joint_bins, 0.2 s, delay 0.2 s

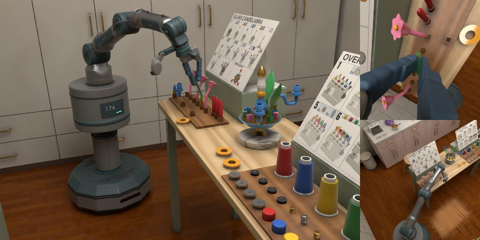R joints -2 57 38 17 78 -162, 801 93 902, 12 29 -95, -32 -89 -32, 7. Torso joints 19. Base. Camera 2015 -895 1330, -75 55 -36, 61 79 -5

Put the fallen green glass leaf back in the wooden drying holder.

128 127 133 128 124 127 1 128 128 128 128
